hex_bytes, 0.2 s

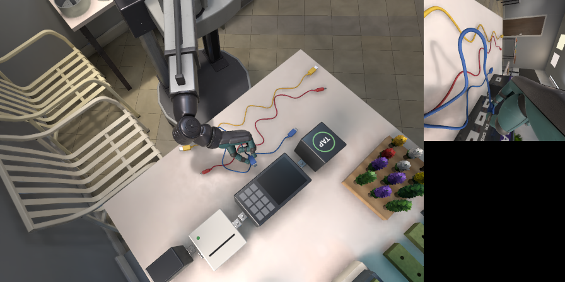R 34 827 231, 48 64 -60, 78 0 62, 0, tips 14 34 122, 16 62 122, 7 33 70, -8 29 64, -17 31 56. Base. Camera 906, -10 94 33, 99 10 0

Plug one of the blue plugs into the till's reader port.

800800800800800800FFF800800800800800800800800800800800800800800800800800800
